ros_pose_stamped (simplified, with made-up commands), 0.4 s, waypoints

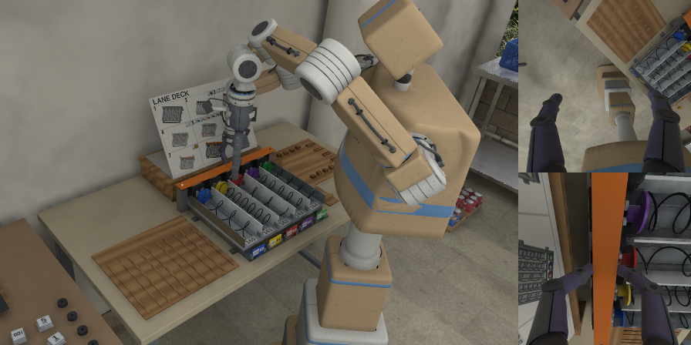R 437 -446 110, 2 1 -100, -70 71 -1, 29, tips 0 -23 145, 0 23 146. L 394 111 495, 0 0 -100, 0 -100 0, 126, tips 0 75 146, 0 -74 147. Base. Camera 366 1097 1105, -2 -84 -55, -100 -3 9
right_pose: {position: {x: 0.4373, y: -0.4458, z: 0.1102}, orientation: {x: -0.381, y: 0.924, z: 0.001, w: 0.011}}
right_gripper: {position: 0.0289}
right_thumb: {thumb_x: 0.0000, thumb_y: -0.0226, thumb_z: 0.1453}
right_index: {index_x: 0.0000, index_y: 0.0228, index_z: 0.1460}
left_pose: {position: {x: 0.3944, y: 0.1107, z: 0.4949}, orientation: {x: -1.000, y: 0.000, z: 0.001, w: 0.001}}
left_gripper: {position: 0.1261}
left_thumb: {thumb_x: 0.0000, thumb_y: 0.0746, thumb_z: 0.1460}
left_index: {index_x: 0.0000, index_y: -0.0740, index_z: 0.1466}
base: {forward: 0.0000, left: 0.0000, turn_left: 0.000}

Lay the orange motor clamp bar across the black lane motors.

right_pose: {position: {x: 0.4373, y: -0.4462, z: 0.1051}, orientation: {x: -0.381, y: 0.923, z: -0.050, w: 0.033}}
right_gripper: {position: 0.0141}
right_thumb: {thumb_x: 0.0000, thumb_y: 0.0074, thumb_z: 0.1307}
right_index: {index_x: 0.0000, index_y: -0.0205, index_z: 0.1210}
left_pose: {position: {x: 0.3934, y: 0.1107, z: 0.4952}, orientation: {x: -1.000, y: 0.000, z: 0.000, w: 0.000}}
base: {forward: 0.0005, left: 0.0005, turn_left: 0.001}
